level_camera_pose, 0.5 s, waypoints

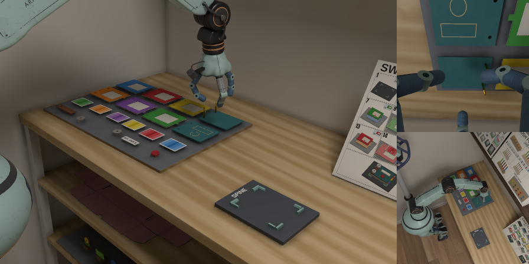R 60 488 1190, 8 99 8, -31 -5 95, 74, tips 0 -35 136, 30 17 137, -56 32 146. Base. Camera 580, 1 44 90, 100 -2 0
R515622548508599508469495595074t500500500i500500500m500500500 B500500500

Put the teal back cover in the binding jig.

R514638548508599507470496595082m488507500
